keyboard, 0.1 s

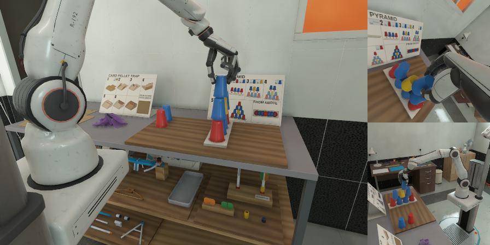R 167 127 917, 0 100 0, 99 0 15, 44, tips 22 32 176, 34 97 178, 9 97 178, -14 60 81, -31 59 74. Base. Camera 1214, -1 34 94, 100 3 0

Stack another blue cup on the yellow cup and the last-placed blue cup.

> x15
